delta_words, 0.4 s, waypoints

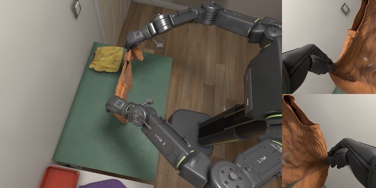R -9 710 507, -29 96 4, -93 -27 -23, 0, tips 12 37 105, 18 45 106, 4 43 107, -10 38 103, -23 40 92. L -68 710 216, -28 96 8, 77 27 -57, 0, tips 15 -31 106, 17 -43 106, 4 -37 104, -11 -38 102, -23 -40 92. Base. Camera 1155, 6 93 36, 100 -7 0

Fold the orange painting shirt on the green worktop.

R left 16 down 16 away 7 tipaway 5 ccw 7 tipright 2t503527488i498482492m500490495l500500500 L left 18 down 15 away 2 tipnear 5 cw 7t501471487i499516493m500503498r500500500l500500500 B500500500
